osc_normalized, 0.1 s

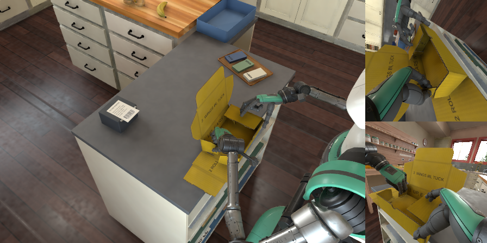R 411 -119 936, 10 64 -76, 88 29 36, 89, tips 15 -6 125, 23 100 125, 6 97 125, -10 40 66, -22 39 60. L 468 77 907, 44 13 -89, -24 97 3, 0, tips 16 -41 124, 24 -52 125, 9 -53 124, -10 -41 57, -22 -41 52. Base. Camera 157 704 1871, 39 -52 -76, -80 -59 0

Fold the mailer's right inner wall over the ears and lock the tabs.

[0.000, 0.000, 0.000, 0.000, 0.000, 0.000, -0.83, 0.000, 0.000, 0.000, 0.000, 0.000, 0.000, 0.000, 0.000, 0.000, 0.000, 0.000, 0.000, 0.000, 0.000, 0.000, -0.007, -0.005, -0.008, 0.003, -0.054, 0.023, 1.00, 0.000, 0.000, 0.000, 0.000, 0.000, 0.000, 0.000, 0.000, 0.000, -0.002, -0.008, -0.003, 0.000, 0.000, 0.000, 0.000, 0.000, 0.000]
